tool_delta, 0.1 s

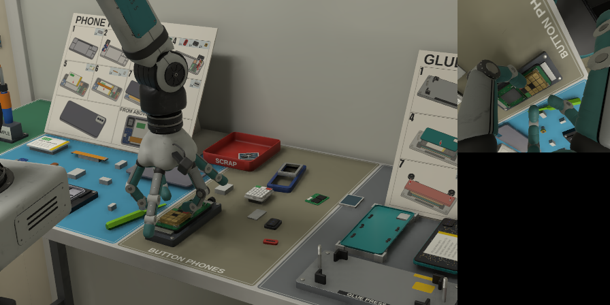R -126 597 1181, 0 100 0, -85 0 53, 46, tips 0 -31 132, 113 -36 129, 19 25 133, -18 25 133, -111 -36 131. Base. Camera 644, -2 39 92, 100 4 0

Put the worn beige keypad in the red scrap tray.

R499500502t500501500i500500500m499499500r500500500l498499498 B500500500
